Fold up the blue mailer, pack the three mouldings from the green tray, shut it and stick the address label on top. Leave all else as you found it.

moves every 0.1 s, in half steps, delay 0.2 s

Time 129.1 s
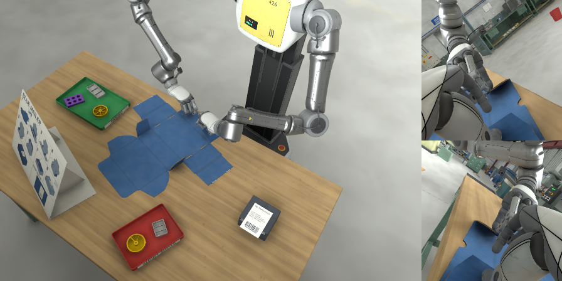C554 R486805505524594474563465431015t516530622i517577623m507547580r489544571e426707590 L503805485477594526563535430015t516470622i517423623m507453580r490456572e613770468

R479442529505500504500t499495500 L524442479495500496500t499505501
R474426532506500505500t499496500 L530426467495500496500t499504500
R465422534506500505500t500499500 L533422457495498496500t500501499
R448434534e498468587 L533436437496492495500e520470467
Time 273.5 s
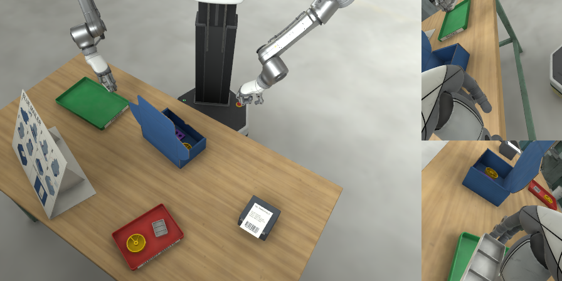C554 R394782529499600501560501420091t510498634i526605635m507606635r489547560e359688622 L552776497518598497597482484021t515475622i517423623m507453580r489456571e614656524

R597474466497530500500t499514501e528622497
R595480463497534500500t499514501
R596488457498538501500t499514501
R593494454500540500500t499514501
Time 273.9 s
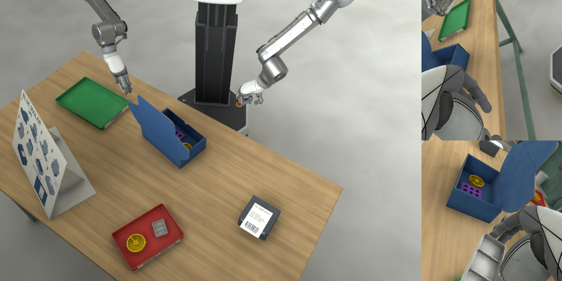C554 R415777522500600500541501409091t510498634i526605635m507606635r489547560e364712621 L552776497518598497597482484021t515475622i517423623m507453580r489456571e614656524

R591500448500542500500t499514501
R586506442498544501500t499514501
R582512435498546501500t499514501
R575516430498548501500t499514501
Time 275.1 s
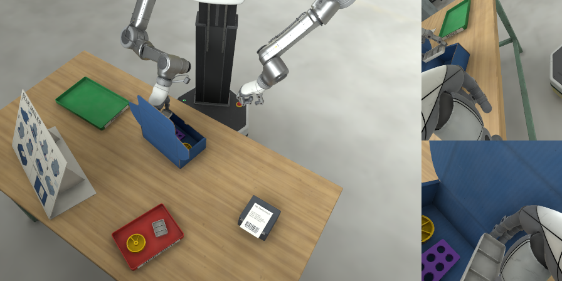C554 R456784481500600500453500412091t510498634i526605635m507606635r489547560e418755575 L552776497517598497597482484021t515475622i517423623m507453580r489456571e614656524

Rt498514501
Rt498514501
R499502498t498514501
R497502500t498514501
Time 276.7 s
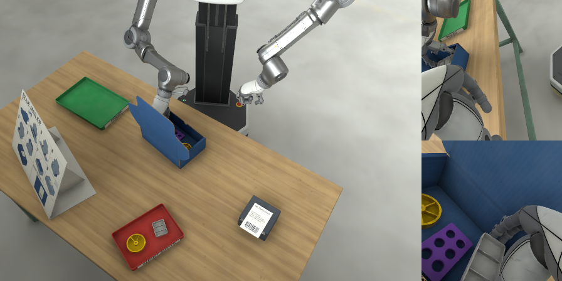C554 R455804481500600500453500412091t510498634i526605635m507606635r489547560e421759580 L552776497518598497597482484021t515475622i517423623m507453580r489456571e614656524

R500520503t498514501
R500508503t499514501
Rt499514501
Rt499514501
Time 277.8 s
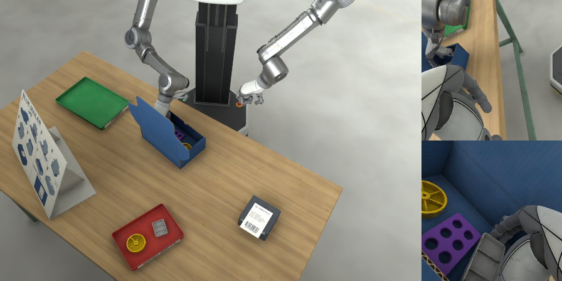C554 R455808481500600500453500412091t510498634i526605635m507606635r489547560e421759581 L552776497518598497597482484021t515475622i517423623m507453580r489456571e614656524

Rt499514501
Rt499512501i499494501m500494500
Rt499505501i500498501m500497501
Rt500499500i500501500m500501500
hold
Ri500501500m500501500
Rt500499500i500501500m500501500
Rt500498500i500502500m500502500
Rm500502500
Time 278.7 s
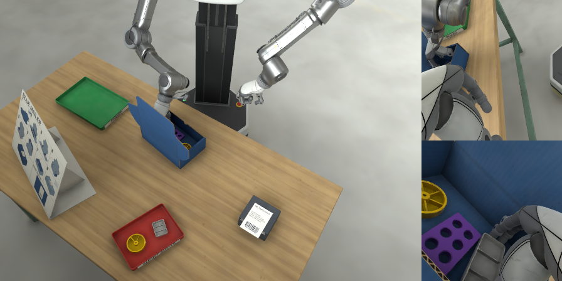C554 R455808481500600500453500412095t510496634i526607635m507607635r489547560e421759581 L552776497518598497597482484021t515475622i517423623m507453580r489456571e614656524

R501496502m500501500r500499503
R501462502t500499500r500499505
R500420503r500499506
R500400503r500499506e486480475
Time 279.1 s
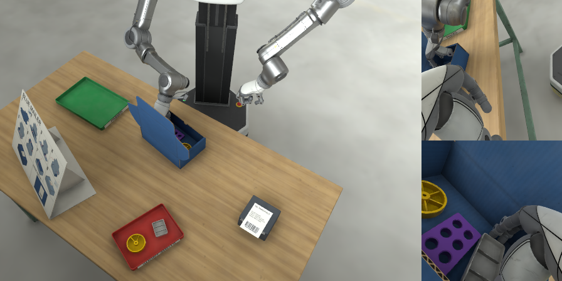C554 R455807482500600500453500412099t509494634i526609635m507609635r489546562e421759580 L552776497518598497597482484021t515475622i517423623m507453580r489456571e614656524

R498398501r500499505e486478468
R498430501i499500500r500498504e493484475
R500472500r500498503
hold
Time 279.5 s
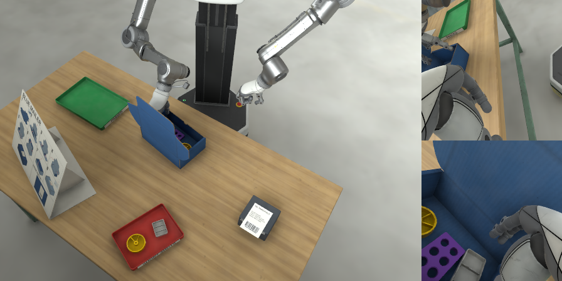C554 R455787482500600499453499412099t509493634i526609635m507609635r489545569e418756576 L552776497518598497597482484021t515475622i517423623m507453580r489456571e614656524

hold
R500498503
Ri499500500m499496500
Rt500499500i497501500m498478495
Rt500497500i494503500m498451477
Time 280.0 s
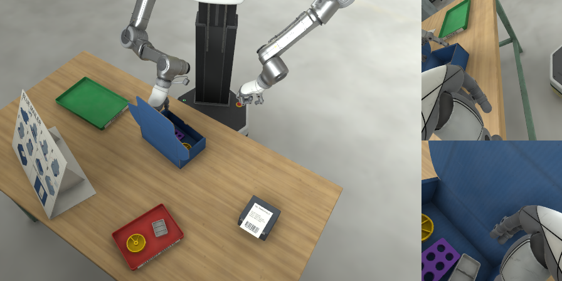C554 R455786481500600500453500412099t509493634i525609635m507609635r489543571e418755576 L552776497518598497597482484021t515475622i517423623m507453580r489456571e614656524

Ri492503499m500445453
Rt500498499m501464454
Rt500499500m501486471
hold
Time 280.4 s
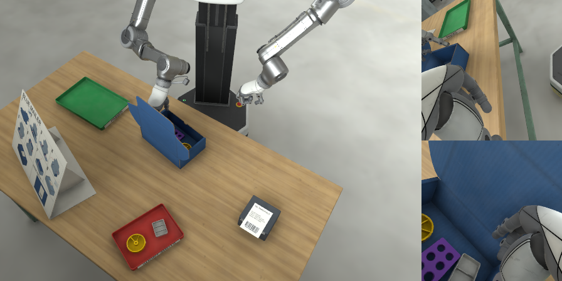C554 R455786481500600500453500412076t509491633i518612634m505553602r489543571e418755576 L552776497518598497597482484021t515475622i517423623m507453580r489456571e614656524

Rm500498495
hold
hold
hold
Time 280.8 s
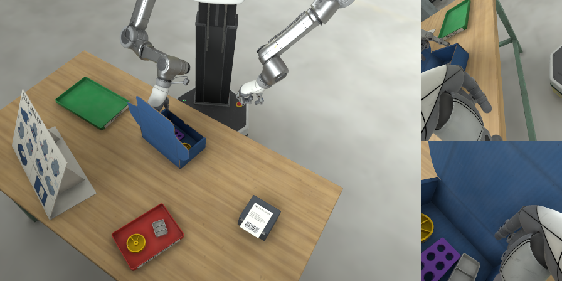C554 R455786481500600500453500412074t509490633i516612634m506547582r489543571e418755576 L552776497518598497597482484021t515475622i517423623m507453580r489456571e614656524

hold
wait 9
Le523526507
Le545550516
Le550566520
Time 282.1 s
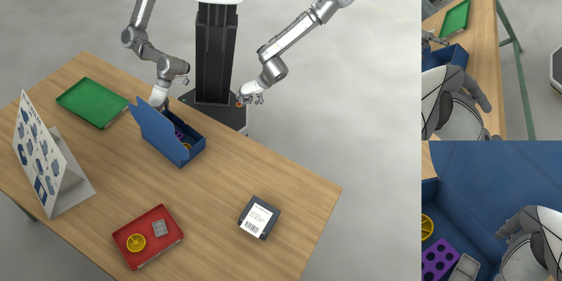C554 R455786481500600500453500412074t509490633i516612634m506547581r489543571e418755576 L552776497518598497597482484021t515475622i517423623m507453580r489456571e616657525

Le547568522
Le543572523
Re502496496 Le539576525
Le531574524
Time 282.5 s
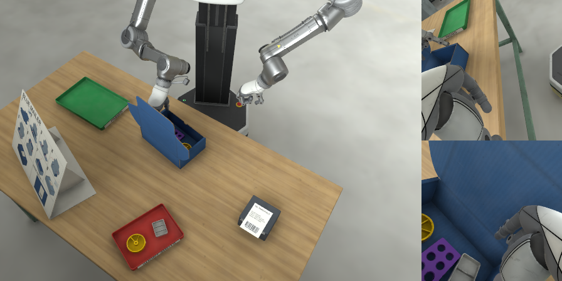C554 R455786481500600500453500412074t509490633i516612634m506547581r489543571e418756576 L552776497518598497597482483021t515475622i517423623m507453580r489456571e627671530

L498500504e528576527
Le519580525
Le516580528
Le508582527
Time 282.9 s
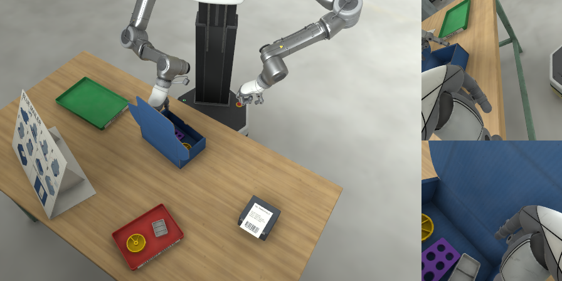C554 R455786481500600500453500412074t509490633i516612634m506547581r489543571e418755576 L552776497518598497597482484021t515475622i517423623m507453580r489456571e634687536

R494490512499504498500t501506501i500492501 L482494486501494502500t500497500i500503500e490566510
R483474531496506495500t501509501i500489501 L450484458505480506500t500495500i500505499m500500499r500500499e461538479
R473464541494508492500t502511501i500487501 L430476438509472508500t500499500i500501500m500500501r500501500
R467462543493510490500t502511500i500489500 L425468431510470510500t500498500i500503500m499500500r500501500
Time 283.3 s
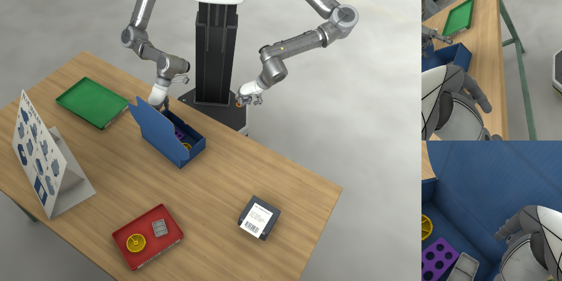C554 R454783484501600499451499413065t509495634i516605635m506547581r489543571e417756578 L547775493515599501598485490018t516473622i517426623m507453580r489456571e632701538

R467462540492510493500t502510499i500489496 L432462431508470511500t500500501i500500501m500500501r500500501
R469460539492512493500t502509496i500489493 L438456429508468511500
R468458537493512490500t502509493i500490490 L443454428508468511500i500499500
R464458532493512490500t502510490i500491492 L444452427508468511500
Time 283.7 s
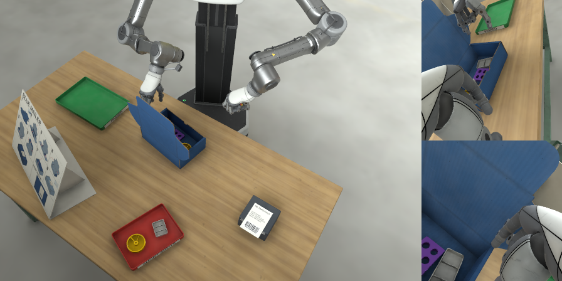C554 R447775492507599492444497417044t512508633i516590632m506547581r489543571e412758587 L532768478507599512599492512016t516472623i518427624m507453580r489457571e619702529

R461458525491512492500t503510492i501490495e479496521 L446452426508466511500
R459460521491512492500t502510495i501490498 L447454424508464511500t500500499
R457460515493512490500t502508498i501494500 L447458424508462511500
R454460510492514489500i500496500 L446460423510462513500e428484472
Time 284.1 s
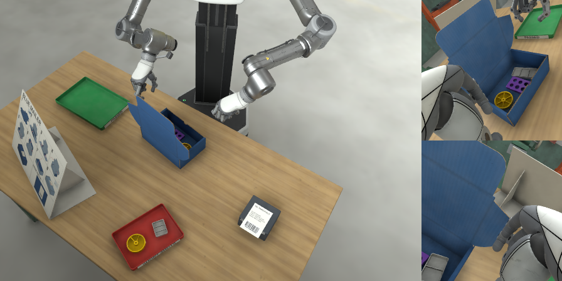C554 R439766498513598484437496423025t515521623i517577624m506547581r489543571e407758593 L520758461495598520593498536016t516472623i518426624m507453580r489457572e606700523

R454460500489516488500t501504500 L445466421511460514500
R454464490489518488500t499498501 L443474422511458514500
R457470477488518487500t500498499i501496498m500501499r500500499 L440488425511456514500
R463478465486520485500t500502500i500499500m500501500r500501500 L437500424511454514500
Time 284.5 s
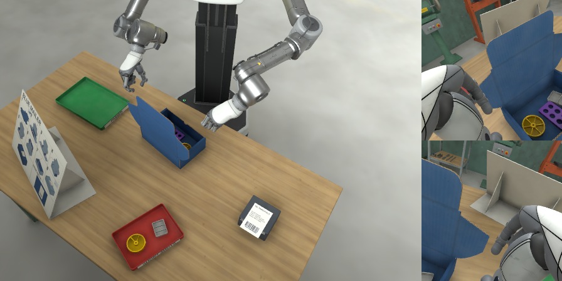C554 R429757497520595475428497431018t516526623i517574624m506546581r489543571e405757596 L507751444478594526578501562016t516472622i518426624m507453580r489457572e590697517

R477488463485520487500t501504499e513502485 L440510435510458513500
R493498468487516490500r500500501 L451516452507466510500
R503504470490514490500i500501500 L459516463504470509500
R506504475491512492500 L467514470503474508500
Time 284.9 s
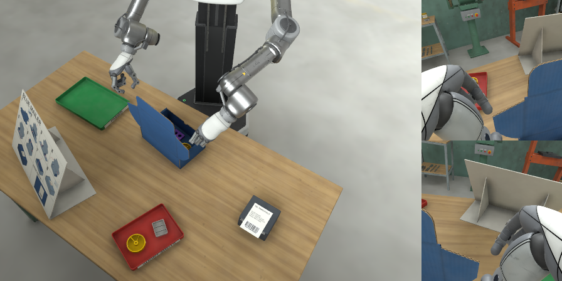C554 R423755489526589463419499442017t516528622i517573624m506547580r489544571e408758594 L493753430462588526557500582016t516472622i518426624m507453580r489457572e568697516

R506502485 L483512488502484503500
R502500496497502500500 L494506505
hold
hold
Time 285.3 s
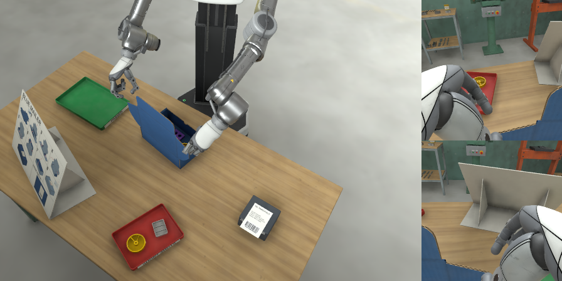C554 R424756484527587458416500446017t516528622i518574624m506547580r489543572e411759592 L488756425455586524546499589016t516472622i518426624m507453580r489457572e551695517

hold
hold
Le492506503
R502498503 L504496509e485502507
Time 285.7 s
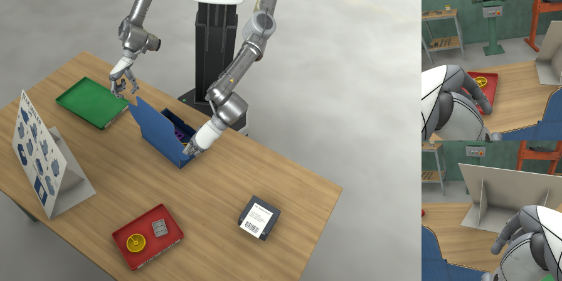C554 R424756484527587458416500446017t516528622i518574624m506547580r489543572e411759592 L488756425455586523546500589016t516472622i518426624m507453580r489457572e550695517

Le494502505 B501499500
R505498504 L506494511e521512501
R505498504 L508496511e534520499 B501498500
R506496505 L510496513e529516498 B501498500
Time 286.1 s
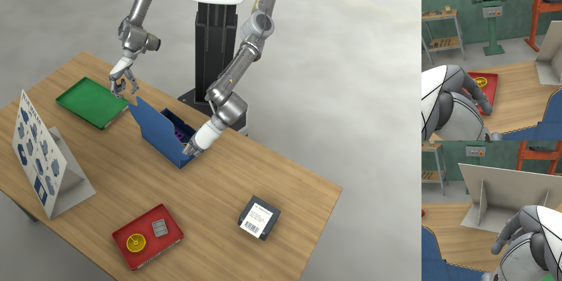C554 R424756484527587458416500446017t516528622i518574624m506547580r489543572e411760592 L488756425456587523546500589016t516472622i518426624m507453580r489457572e551696517

R506496505 L510496513e520510500 B502498500
R506498505 L507496512e513506500
R506498505 L507496512 B502498500
R506498505 L508496511 B502497500
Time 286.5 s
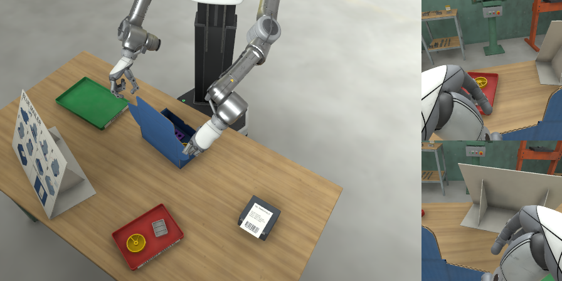C554 R424756484527587458416500446017t516528622i518574624m506547580r489543572e411760592 L488756425456587523546500589016t516472622i518426624m507453580r489457572e556699516

R506498505 L509496508
L504496509 B501499500
R506496505 L506494511 B501499500
L507496510 B501498500
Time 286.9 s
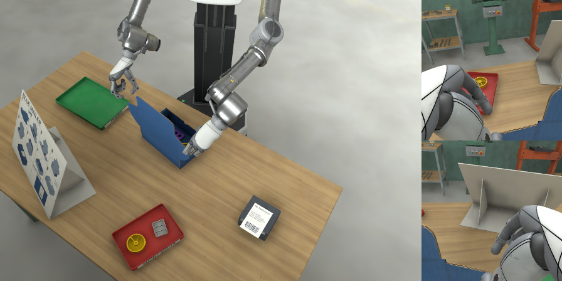C554 R424756484527587458416500446017t516528622i518574624m506547580r489543572e410760592 L488756425456587523546500589016t516472622i518426624m507453580r489457572e559701516

L506498508
hold
hold
hold
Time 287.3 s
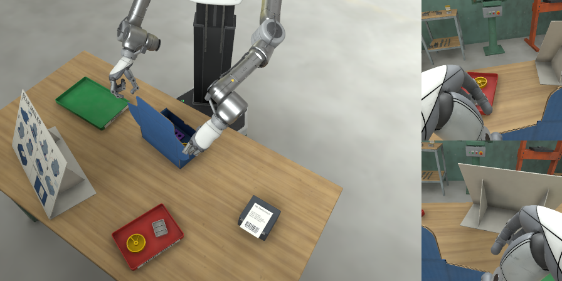C554 R424756484527587458416500446017t516528622i518574624m506547580r489543572e410760591 L488756425456587523546500589016t516472622i518426624m507453580r489457572e560701515

R504500502 L502500509
R508518491 L492518513
R514538482 L485536519
R517548477 L480544520
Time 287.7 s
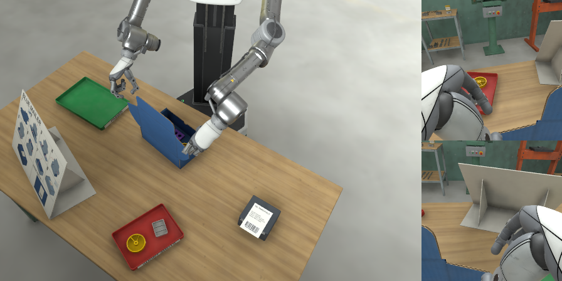C554 R424758484527587458416500446017t516528622i518574624m506547580r489543572e411761591 L487758426455586523546500589016t516472622i518426624m507453580r489457572e559702516

R517544479 L480540520498498501500
R512526489 L489524516
hold
hold
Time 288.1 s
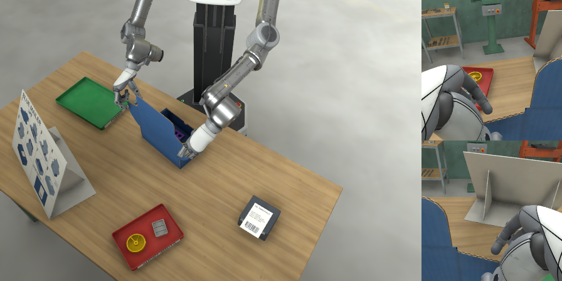C554 R427767479527587458416500446017t516528622i518574624m506547580r489543572e415762591 L483767429455586523545500589016t516472622i518426624m507453580r489457572e556707518

Rt500501500i500498500 Lt500499500i500502500
Rt501504500i501495500 Lt501496500i501505500
hold
Rt500504500i500495500 Lt501496500i501505500
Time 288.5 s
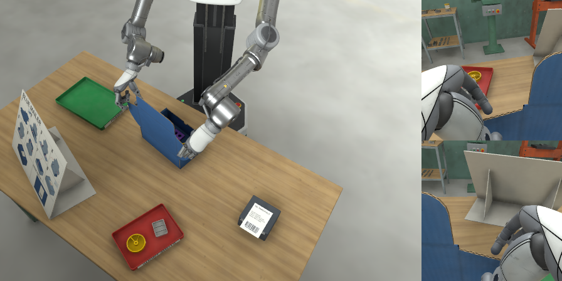C554 R427767479527587458416500446015t516529622i518573624m506547580r489543572e415762591 L483767429455586522545500589014t516471622i518428624m507453580r489457572e556707518

Rt501504500i500495500 Lt501496500i500505500
Rt501504500i500495500 Lt501496500i500505500
Rt501504501i501494500 Lt500496500i500505500
Rt501504501i501494500 Lt501496500i501505500
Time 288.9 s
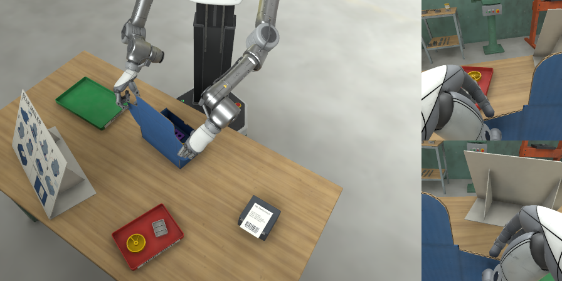C554 R427767479527587458416500446007t517534622i518567624m506547580r489543572e415762591 L483767429455586522545500589006t517466622i518434624m507453580r489457572e556707518

Rt501504500i501494499 Lt501496500i501505500
Rt501506500i500494500 Lt501496500i501505500
Rt501506500i500495500 L503496508t500496501i500505500
Rt501505500i500495500 Lt500496501i500505500
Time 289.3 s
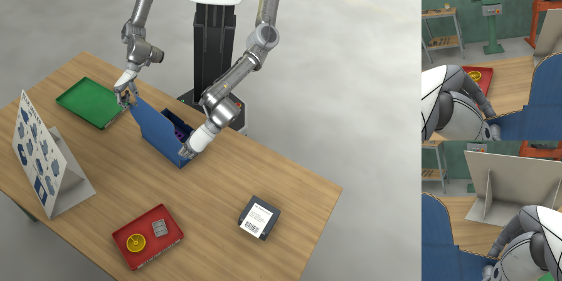C554 R427767479527587458416500446000t518539622i520560624m506547580r489543572e415762591 L483767429455586522545500589000t518461622i519440624m507453580r489457572e556707518

Rt500501499i500499499 Lt501496500
Rt500503498i501496497m500500499r500500499 Lt500498499i500502499
Rt500506497i501493496m500500496r500500497 Lt500496498i501505497m500500498r500500498
Rt501508497i502492496 Lt501493497i502507495m500500496r500500497
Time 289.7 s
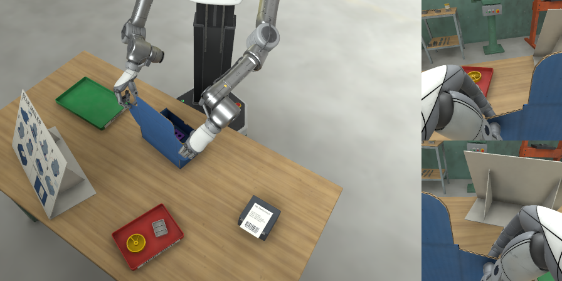C554 R427767479527587458416500446000t518542622i519558624m506547580r489543571e415762591 L483767429455586522545500589000t518459623i519442625m507453580r489457572e556707518

Rt500508497m500500497r500500497 Lt501493497r500500497
Rt500508497m500500497r500500497 Lt500492497i501508496m500500497r500500497
Rt500508497m500500497r500500497 Lt501492497m500500497r500500497
Rt501507497m500500497r500500497 Lt501492498m500500497r500500497
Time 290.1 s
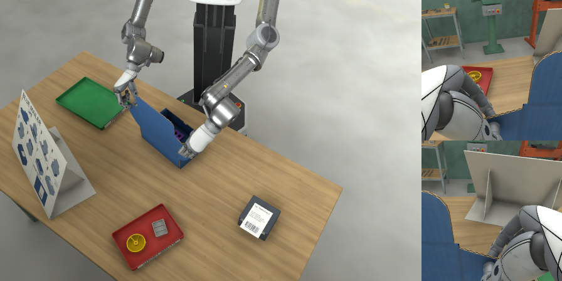C554 R427767479527587458416500446000t518542622i521557624m506547576r489543568e415762591 L483767429455586523545500589000t518458622i520443623m507453576r489457568e556707518

Rt501507497m500500497r500501497 Lt501492497m500500497r500500497
Lt501492497m500500497r500499497
Rt501507497m500500497r500501497
L503494508t501492497m500500497r500499497
R504496502m501500497r500501497 L504494509
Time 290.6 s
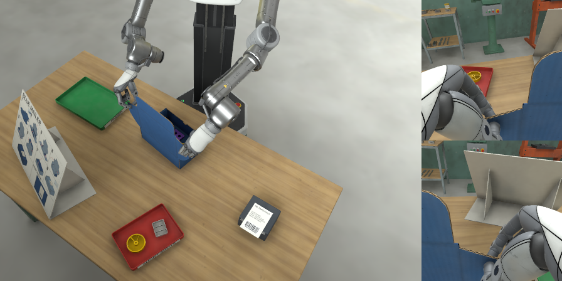C554 R427767479527587458416500446000t518543622i521557624m506547572r489544564e415762591 L483767429455586523545500589000t518458622i520444624m507453572r489456564e556707518

L506494508t500492497m500500497r500499498
Rm500501498r500501499
L503496508t500492497m500499498r500499499
hold
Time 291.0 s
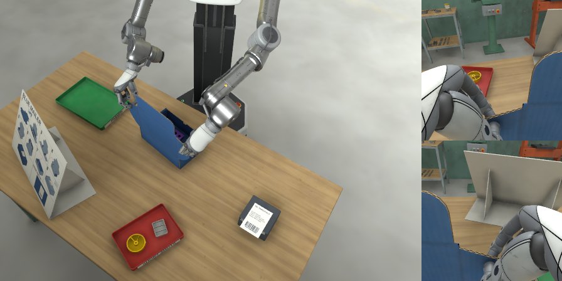C554 R427767479527587458416500446000t518543622i521557624m507547569r489545561e415762591 L483766429455586522545500589000t518458622i520444624m507452569r489455561e558708518

R505498504497506500500 L506496508501494502500
R512498509492518496500 L510496513503482508500
R518498514488528494500e542518506 L515498519504472512500
R522498516486532495500e548518504 L515498523504468515500
